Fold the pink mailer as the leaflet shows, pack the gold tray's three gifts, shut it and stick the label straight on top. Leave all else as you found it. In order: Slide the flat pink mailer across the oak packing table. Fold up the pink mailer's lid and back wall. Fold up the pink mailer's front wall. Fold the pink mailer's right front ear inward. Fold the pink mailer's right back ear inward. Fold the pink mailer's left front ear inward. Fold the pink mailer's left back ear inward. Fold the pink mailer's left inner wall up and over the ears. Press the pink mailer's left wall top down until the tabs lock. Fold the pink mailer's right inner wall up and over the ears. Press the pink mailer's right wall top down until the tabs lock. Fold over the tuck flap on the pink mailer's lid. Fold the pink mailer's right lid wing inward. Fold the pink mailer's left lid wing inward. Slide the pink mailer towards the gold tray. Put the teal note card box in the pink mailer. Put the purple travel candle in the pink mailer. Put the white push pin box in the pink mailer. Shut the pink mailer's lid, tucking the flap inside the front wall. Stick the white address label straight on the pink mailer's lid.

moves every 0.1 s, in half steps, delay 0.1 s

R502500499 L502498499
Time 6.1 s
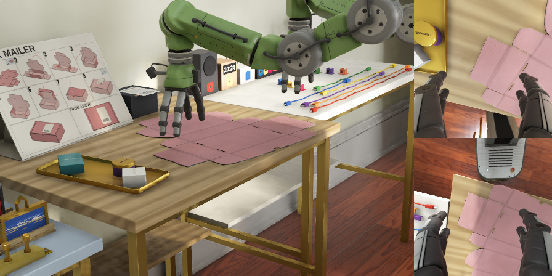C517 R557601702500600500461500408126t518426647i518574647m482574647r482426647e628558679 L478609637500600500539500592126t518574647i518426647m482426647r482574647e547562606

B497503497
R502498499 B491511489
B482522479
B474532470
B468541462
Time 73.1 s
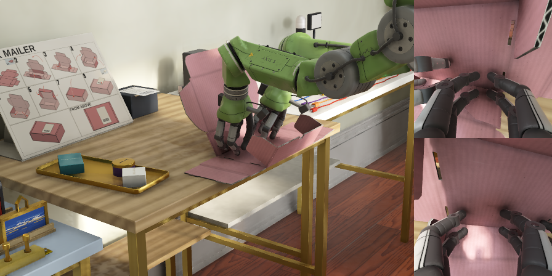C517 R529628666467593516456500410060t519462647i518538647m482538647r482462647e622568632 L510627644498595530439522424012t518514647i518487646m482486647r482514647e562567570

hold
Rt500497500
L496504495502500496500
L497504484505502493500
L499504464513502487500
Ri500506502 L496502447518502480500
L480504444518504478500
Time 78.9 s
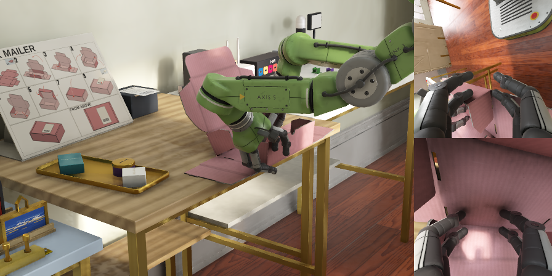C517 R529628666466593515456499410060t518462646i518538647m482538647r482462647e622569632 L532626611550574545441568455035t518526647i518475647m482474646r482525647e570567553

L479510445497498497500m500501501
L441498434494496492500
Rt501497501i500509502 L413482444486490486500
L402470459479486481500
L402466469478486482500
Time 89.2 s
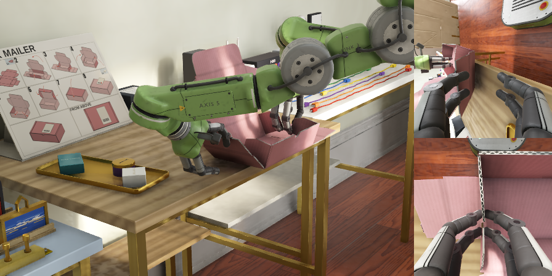C517 R545625672494600504440500420000t518495646i518508646m482506646r482493646e618563637 L496618599547562563463579451050t518533647i518467647m482467647r482534647e541559552

R500532497
R504536502500500500500r500519491
R508532504503500503500
R511522507505500506500
R512516506508500509500e513508494 Le500506500
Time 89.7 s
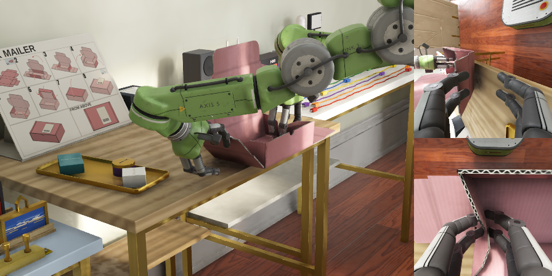C517 R544629670492600506440499420000t517495646i518509646m482510647r482496645e619564636 L496618598547561563463579451050t518533647i518467647m482467647r482534647e541559552

R512516506508502509500
hold
R509516505503500500500
hold
hold
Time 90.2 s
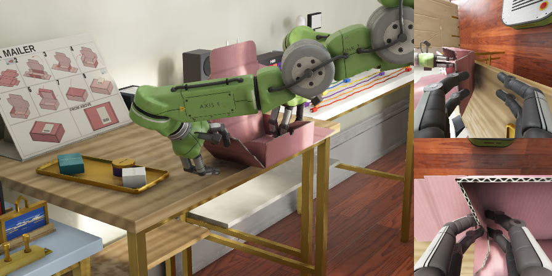C517 R544629671485598510440499420000t517496646i518509646m482509647r482495645e624565634 L496618599547562563463579451050t518533647i518467647m482467647r482534647e541560552

hold
hold
L501500504
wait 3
R508518506498500494500
R508518506494500489500
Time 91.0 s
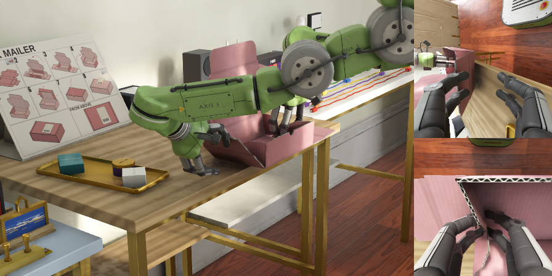C517 R544629671485598510440499420000t517496646i518509646m482509647r482495645e624565634 L496618599547562563463579451050t518533647i518467647m482467647r482534647e541560552

R509520508493500488500
R509520508493500488500
R509520508491500486500 L503498503
R509518508491500486500 L503498503
R509518508
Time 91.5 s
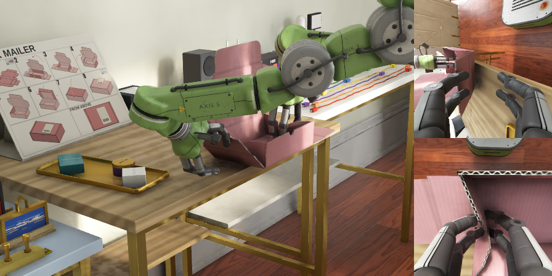C517 R544629671493600503440499420000t517496646i518509646m482510647r482496645e618563637 L496618599547562563463579451050t518533647i518467647m482467647r482534647e541560552

hold
hold
Rt501520488i500469482m500465480r500527483 L507504525505504496500
Rt502528480i500458469m500454466r500538470 L513508548509506492500
Rt502529480i500457468m500453465r500539469 L521504555508506494500
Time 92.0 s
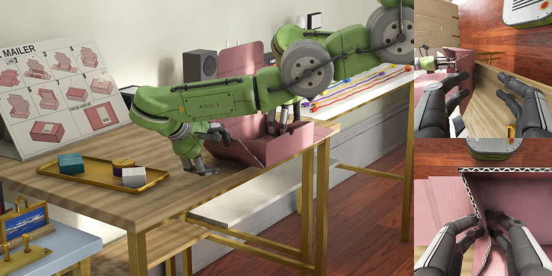C517 R544629671496600501440499420000t517496646i518509646m482510647r482496645e616562638 L497618601548560563463580452049t518533647i518467647m482467647r482534647e540560553

Re498512501 L529496551503502497500e502500509
L532492549
L535492546
L532492546502500499500
L532492546503500497500
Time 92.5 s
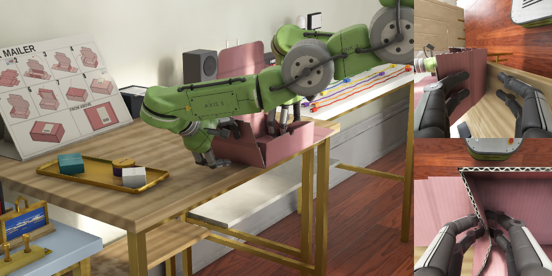C517 R544630671496600501440498420000t517497645i518509646m482510647r482497645e616563638 L504618614552557564464582456049t518533647i518467647m482467647r482534647e543561557

L531490547
L532488546500500500500
L533486543491500508500
L532486539481500515500
L525490531476500522500i500497501m500496501
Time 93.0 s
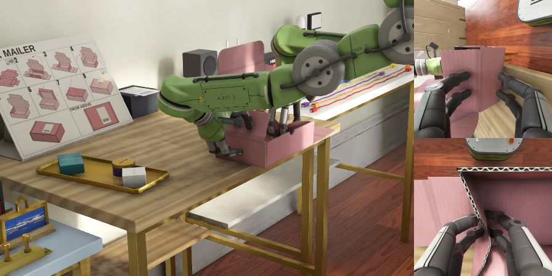C517 R544630671496600501440499420000t517497645i518509646m482510647r482497645e616563638 L511615625551558564464581455048t518533647i518469646m482470646r482534647e550561560

L516498520473498524500m500495501
L511504514472498526500
L510506510472498526500i500497500m500499500
L510506510470500527500m500501500
L509506511470500527500i500497500
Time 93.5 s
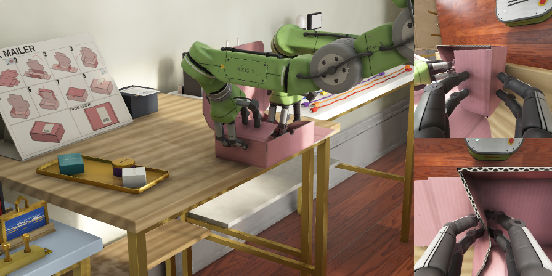C517 R544630671496600501440499420000t517497645i518509646m482510647r482497645e616563638 L515615630533583545448556436050t518533647i518467646m482466647r482534647e561561562

L508508509470498527500
L508508509471498528500
L508508509473498527500i500499501
L506510508473498527500
L505514506473498524500i500500501
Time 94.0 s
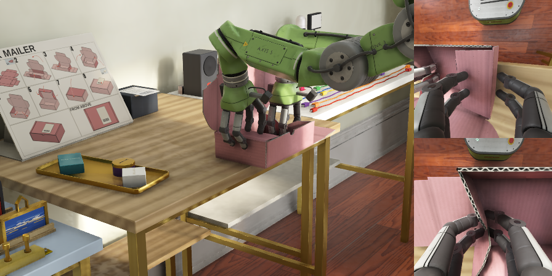C517 R544630671496600501440499420000t517497645i518509646m482510647r482497645e616563638 L516617631513596524439527426052t518533647i518465646m482467647r482534647e565561564

L503516503476500522500i500501501
L500516500483500517500
L499516498490500510500t500497500i500503500m500503500r500497500
L497516497494500505500t500495500i500501500m500505500r500495500
L496518495494500505500t500495500m500505500r500495500
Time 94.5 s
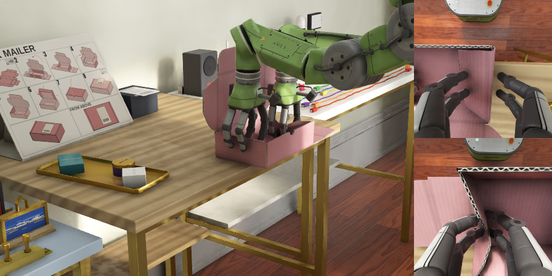C517 R544630671496600501440498420000t517497645i518509646m482510647r482497645e616563638 L516620631496600507437503422051t518532647i518465647m482467647r482533647e567562567

L496516495494500505500t500495500m500506500r500495500
L497514497t500495500m500501500r500494500
L497514497497500503500t500495500m500499500r500494500
L497516497497498503500t500495500r500494500
L499514498t500495500m500499500r500494500
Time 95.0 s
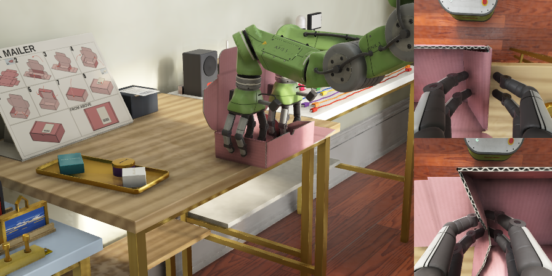C517 R544630671496600501440498420000t517497645i518509646m482510647r482497645e616563638 L515624629493600503437498422042t518524647i518466647m482471647r482525647e567563567

L499510498497500500500t500495500r500494500
L500508497t500495500r500494500
L500508497502500499500t500495500r500494500
L500506497505500496500t500495500r500494500
L499504498506500492500t500495500r500494500
